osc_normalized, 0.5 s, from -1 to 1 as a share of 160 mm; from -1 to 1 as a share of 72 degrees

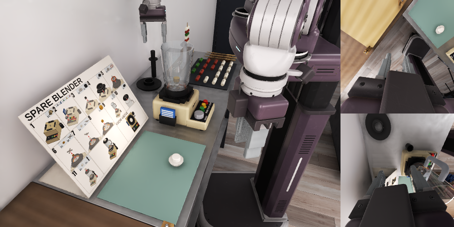R 430 -171 291, -4 4 -100, -99 9 4, 68. L 210 467 310, 0 -1 -100, 20 -98 1, 32. Base. Camera 348 817 632, 2 -81 -58, -100 -2 -1

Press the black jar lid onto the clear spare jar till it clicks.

[0.146, -0.359, -0.623, -0.006, -0.018, 0.207, -0.48, 0.002, 0.001, -0.001, 0.000, 0.000, 0.000, 0.31, 0.000, 0.000, 0.000]
